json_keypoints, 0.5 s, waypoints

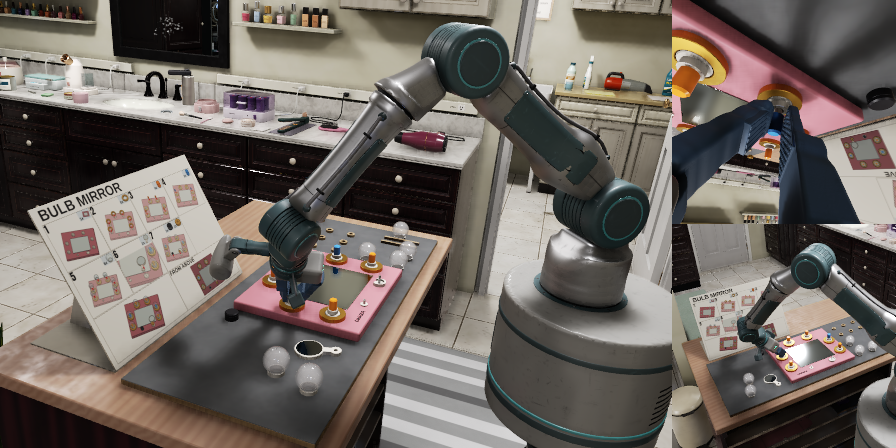R 426 413 71, 46 -41 -79, 72 70 6, 13. Base. Camera -321 1061 609, 65 -67 -37, -70 -71 6
{"arm": {"points": [371.0, 462.2, 165.2, 414.5, 401.6, 69.7, 438.1, 424.5, 71.6]}, "base": [0.0, 0.0, 0.000]}

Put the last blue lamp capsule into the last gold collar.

{"arm": {"points": [371.4, 462.1, 160.4, 416.1, 402.9, 64.9, 437.0, 423.1, 66.6]}}
